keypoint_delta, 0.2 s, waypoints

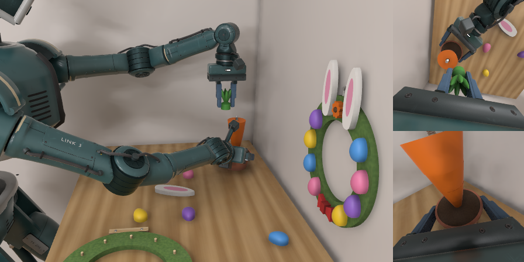R 125 475 1112, 35 41 84, 92 0 -39, 98. L 90 305 1122, 0 100 0, -99 0 -11, 30. Base. Camera 1317, 0 33 94, 100 0 0

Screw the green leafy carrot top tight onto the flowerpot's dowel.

R488499497503501499494501503 L500500500504499500495499499 B500500500
